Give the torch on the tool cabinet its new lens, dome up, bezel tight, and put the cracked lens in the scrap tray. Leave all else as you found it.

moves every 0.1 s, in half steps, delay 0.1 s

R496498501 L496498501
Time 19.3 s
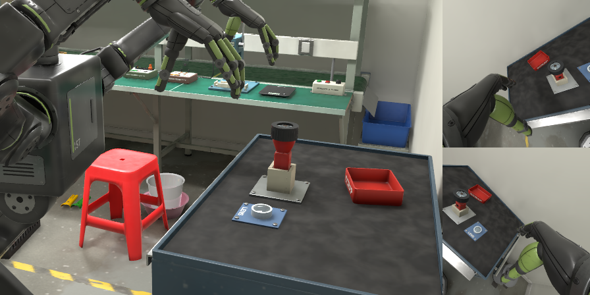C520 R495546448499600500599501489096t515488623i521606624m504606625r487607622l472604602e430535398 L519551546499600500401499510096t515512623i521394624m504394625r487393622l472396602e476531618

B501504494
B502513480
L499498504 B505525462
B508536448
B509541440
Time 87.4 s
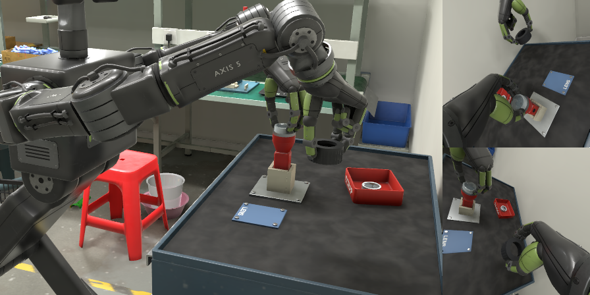C520 R547570450500600500578500563049t515515624i524578626m506579625r490543556l478542551e462551438 L537577507502600497434503575032t515476624i524429625m506428625r490457556l478458551e520544602

L498500501
L498504501
L497504502
hold
hold
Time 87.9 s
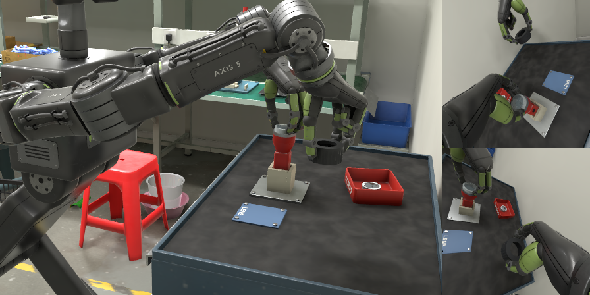C520 R548570450500600500578500563049t515515624i524578626m506579625r490543556l478542551e462551438 L537578507502600497434504575032t514476624i524429625m506428625r490457556l478458551e520544602

hold
Lt501492499i499504499m500505499
Lt501500500i500500501m500501500
Lt500502500i500498500m500498500
Lt500504500i500496500m500495500
Lt500509500i500491499m500491500r500501502l500501501
L498500501i500492500m500490500r500503503l501502505
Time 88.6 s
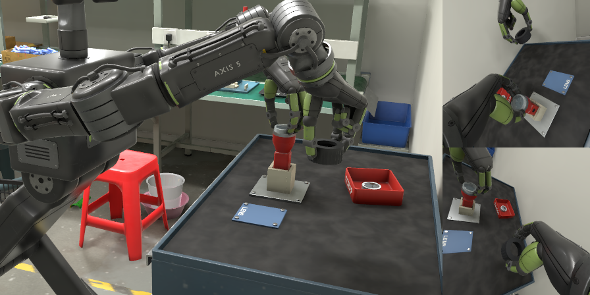C520 R548570450500600500578500563049t515515624i524578626m506579625r490543556l478542551e462551438 L537578507502600497434504575037t514479624i524427625m506427625r490457556l478458551e520544603

Li500495500m500495500r500502506l500501504
Lt501502500m500499500r500501504l501502504
R497498507500498500500 Lm500502500l501501504
R495496513500496500500 Lr500500502l501501504
R494496526500490500500 L498492501r500500502
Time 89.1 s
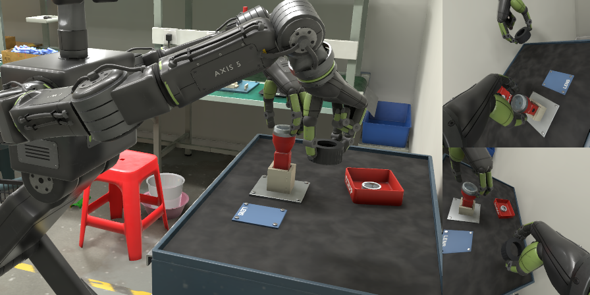C520 R548570451500600500578500563049t515515624i524578626m506579625r490543556l478542551e462551438 L537578507502600498434503575053t515487624i524420625m506419625r490460561l479461556e520544602

R491496540500482500500 L498486501r500500502
R489496558500474500500 L498474504r500500502l500500501
R486494572500468500500 L498458508r500500502
R483492582500466500500 L497450521r500500502
R484492586500464500500 L499448542
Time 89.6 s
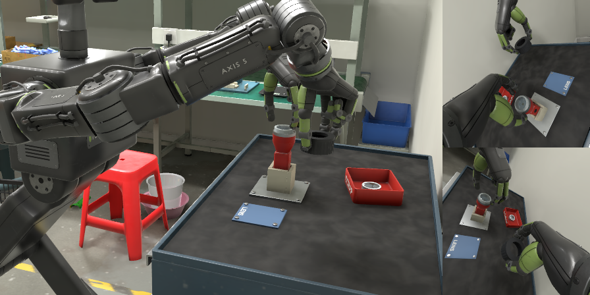C520 R545569463500600500565500576049t515515624i524578626m506579625r490543556l478542551e464551441 L537573507502600498434503575052t515487624i524420625m506420625r490460565l479461559e519542602

R484492586500462500500 L501458565
R485492588500462500500e525494536 L503466585e484498569
R484494586500462500500e524492539 L504478599e479506580
R483494584500464500500 L504482601e478514581
R483494584501464502500 L502484603e475520580
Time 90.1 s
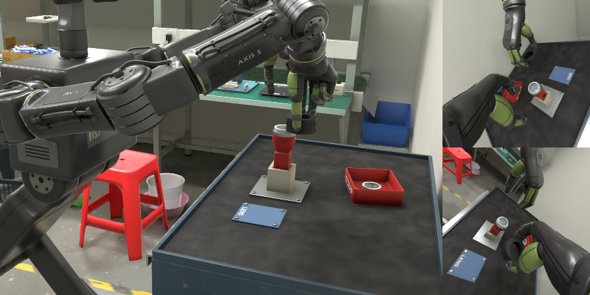C520 R542568485501600500535500594049t515515624i524578626m506579625r490543556l478542551e470551448 L538563525502600497434504575052t515487624i524420625m506420625r490460566l479461559e515541617

R483492582500464500500 L503484600
R485500573500466500500 L503486597
R487510559500474500500 L501486591
R490516538501482502500 L501486579
R492514517 L501488565
